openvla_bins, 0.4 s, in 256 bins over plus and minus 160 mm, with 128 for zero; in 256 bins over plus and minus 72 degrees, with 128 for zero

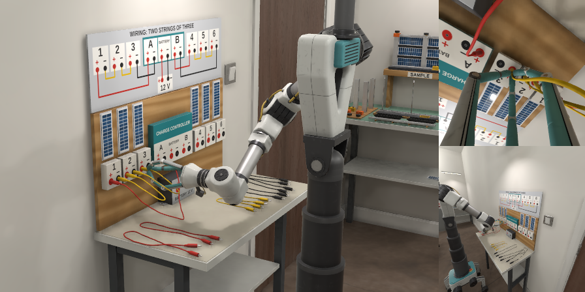R -232 80 2147, -86 -11 50, -51 23 -83, 3, tips 0 -8 198, 8 5 199, -5 4 198. Base. Camera 1631, 0 -96 -27

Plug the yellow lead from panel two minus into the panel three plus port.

124 127 131 128 128 128 0 128 128 128 128 128 128 128 128 128 128 128 128
